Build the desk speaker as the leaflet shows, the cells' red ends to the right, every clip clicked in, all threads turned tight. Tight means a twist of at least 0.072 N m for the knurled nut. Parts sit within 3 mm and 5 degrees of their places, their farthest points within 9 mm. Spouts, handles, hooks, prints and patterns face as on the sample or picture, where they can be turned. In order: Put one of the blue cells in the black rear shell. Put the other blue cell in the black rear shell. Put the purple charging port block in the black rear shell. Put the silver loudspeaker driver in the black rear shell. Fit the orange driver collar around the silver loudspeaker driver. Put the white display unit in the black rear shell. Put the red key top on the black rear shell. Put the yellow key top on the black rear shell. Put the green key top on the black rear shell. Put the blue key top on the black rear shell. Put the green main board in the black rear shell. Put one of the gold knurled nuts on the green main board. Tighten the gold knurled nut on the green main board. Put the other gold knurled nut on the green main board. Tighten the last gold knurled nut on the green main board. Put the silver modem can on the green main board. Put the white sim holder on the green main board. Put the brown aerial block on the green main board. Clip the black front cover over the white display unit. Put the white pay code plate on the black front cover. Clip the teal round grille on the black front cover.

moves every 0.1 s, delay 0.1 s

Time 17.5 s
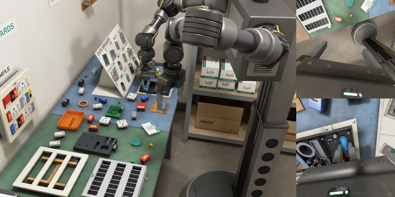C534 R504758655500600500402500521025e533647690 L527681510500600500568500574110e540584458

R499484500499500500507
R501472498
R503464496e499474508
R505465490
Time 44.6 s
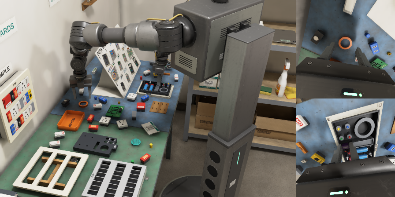C534 R523753660495600501479500402023e567652692 L420749614500600500599500513066e437639569

R502478504499506500500
R504473511499512499534
R508476523499517499500
R512485535499518499500e521485517
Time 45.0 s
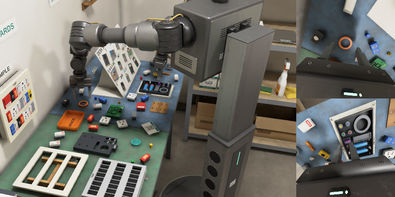C534 R524744663496600501469499405029e569647695 L420749613500600500599500513066e437639569

R516494546499519499500
R518498552499519499500
R519500555499519499500
R519501555500519499500
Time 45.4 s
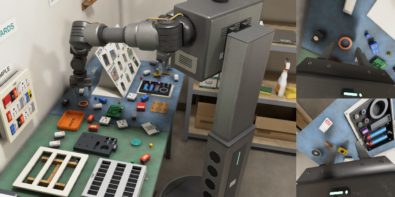C534 R530741681497600500445498416058e579643702 L420749614500600500599500513066e438639569

R519501555500519499500
R518501554500519499500e521496509
R518503551500519499500e517497507
R516506545500519499500e511501504
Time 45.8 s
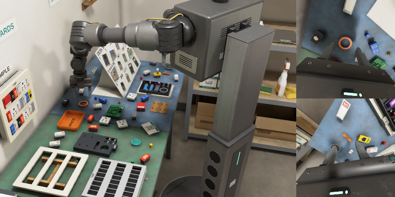C534 R537742702499600500426499433058e590642706 L420749614500600500599500513066e438639569

R512511533500517499500
R506515519500514499500
R503513508500510500500
R501508502500505500500
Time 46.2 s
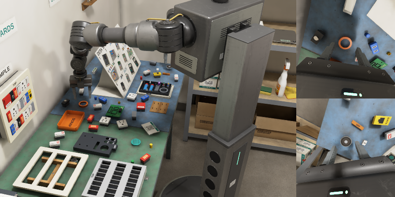C534 R541747714500600500413500451058e592644707 L420749614500600500599500513066e437639569

R500503501
hold
hold
R500500499
hold
